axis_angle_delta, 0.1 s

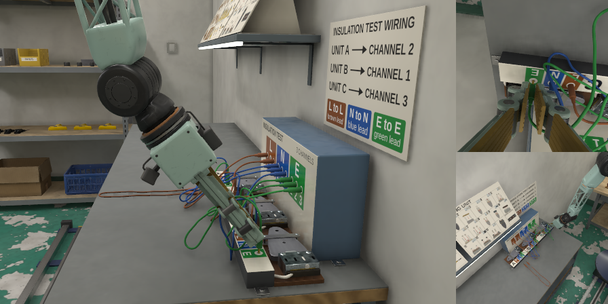R 757 413 81, 60 1 -80, 0 100 1, 10. Base. Camera 618 -262 404, 14 96 -24, 99 -14 1

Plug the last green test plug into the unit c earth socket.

position: 0.0 0.0 -1.1; rotation: -0.99 0.10 -0.03 0.1; gripper: 0.0
base: 0.0 0.0 0.0
